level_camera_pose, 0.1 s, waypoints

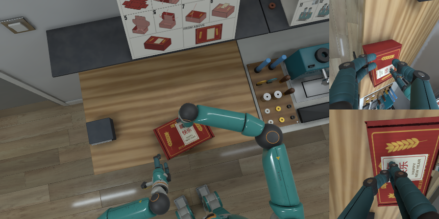R 90 1084 143, 1 100 0, 44 -1 -90, 0, tips 0 16 142, 12 19 157, -12 19 157. L -18 1025 -46, 0 82 57, -36 -53 77, 35, tips 0 27 146, 12 -25 147, -12 -25 147. Base. Camera 1193, 0 98 18, 100 0 0
R523771286501600500544499410000t500500500i500500500m500500500 L495756238500582557464447577035t500500500i500500500m500500500 B500500500

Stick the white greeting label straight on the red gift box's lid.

R524772283501600500544499410000t500519483i500495499m500494499 L495756238500582557464446577060t500513500i500487500m500487500
